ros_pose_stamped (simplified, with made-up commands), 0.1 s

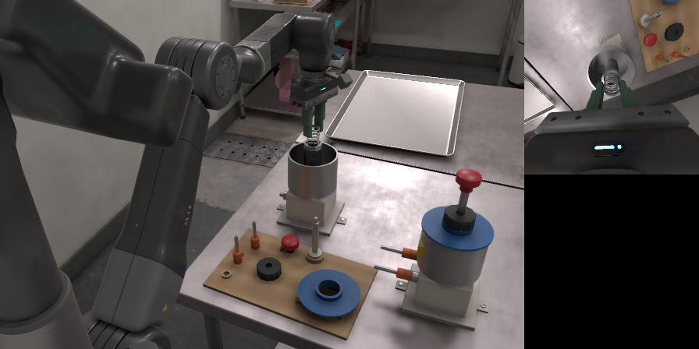R 503 -489 252, 0 0 -100, -44 90 0, 28. Base. Camera -424 -85 791, 80 -24 -55, -31 -95 -4
pose: {position: {x: 0.5026, y: -0.4887, z: 0.2517}, orientation: {x: 0.227, y: -0.974, z: -0.001, w: 0.001}}
gripper: {position: 0.0285}
base: {forward: 0.0000, left: 0.0000, turn_left: 0.000}

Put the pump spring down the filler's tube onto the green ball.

pose: {position: {x: 0.5022, y: -0.4883, z: 0.2355}, orientation: {x: 0.227, y: -0.974, z: 0.000, w: 0.000}}
gripper: {position: 0.0248}
base: {forward: 0.0000, left: -0.0001, turn_left: 0.000}
